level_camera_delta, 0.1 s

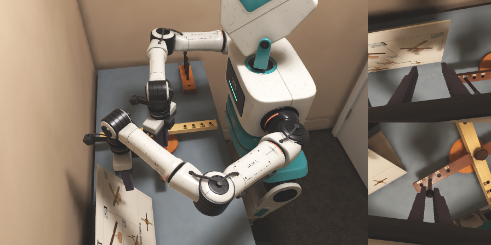R -79 928 715, 0 100 0, 48 0 88, 17. L -175 903 568, 0 100 0, -14 0 99, 56. Base. Camera 1143, 0 75 66, 100 0 0

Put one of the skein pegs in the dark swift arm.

R501505501500500500491 B500500500
